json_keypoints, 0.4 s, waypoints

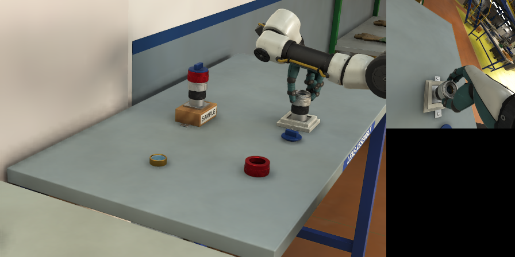R 539 -420 81, 0 0 -100, -47 -88 0, 43, tips 15 18 124, 24 75 125, 6 75 125, -10 43 56, -22 41 51. Base. Camera 53 1069 575, 44 -82 -36, -87 -49 4
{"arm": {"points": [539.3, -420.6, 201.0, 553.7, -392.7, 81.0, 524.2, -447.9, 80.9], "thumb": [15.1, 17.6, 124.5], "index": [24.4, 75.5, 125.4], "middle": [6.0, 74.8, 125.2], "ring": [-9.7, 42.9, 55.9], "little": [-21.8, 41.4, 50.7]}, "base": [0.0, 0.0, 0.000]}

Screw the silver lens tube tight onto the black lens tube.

{"arm": {"points": [539.8, -420.4, 201.0, 550.7, -399.3, 81.0, 528.2, -441.1, 81.0], "thumb": [18.2, 42.7, 118.5], "index": [22.1, 63.1, 122.9], "middle": [6.0, 63.4, 121.7], "ring": [-9.8, 42.4, 55.9], "little": [-21.1, 40.6, 51.3]}, "base": [0.1, 0.0, 0.000]}
